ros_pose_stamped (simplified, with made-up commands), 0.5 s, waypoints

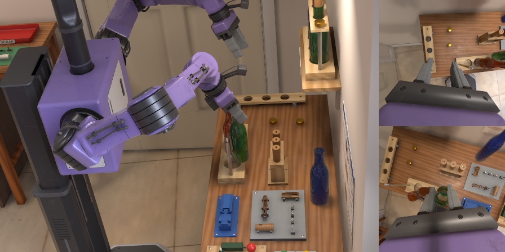R 463 14 220, 41 18 -89, 40 -92 0, 28. L 471 330 251, 40 -13 -91, -31 -95 0, 44. Base. Camera 552 -1442 1288, -13 79 -60, 99 6 -13
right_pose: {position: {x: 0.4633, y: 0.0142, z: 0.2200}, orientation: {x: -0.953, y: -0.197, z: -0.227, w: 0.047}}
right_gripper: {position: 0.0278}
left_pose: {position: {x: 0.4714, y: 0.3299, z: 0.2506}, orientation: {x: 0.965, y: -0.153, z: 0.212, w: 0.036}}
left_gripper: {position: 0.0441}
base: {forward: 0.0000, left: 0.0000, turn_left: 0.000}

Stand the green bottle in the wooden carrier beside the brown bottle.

right_pose: {position: {x: 0.4390, y: 0.0354, z: 0.1978}, orientation: {x: -0.949, y: -0.215, z: -0.226, w: 0.051}}
right_gripper: {position: 0.0176}
left_pose: {position: {x: 0.4712, y: 0.3296, z: 0.2508}, orientation: {x: 0.964, y: -0.153, z: 0.212, w: 0.036}}
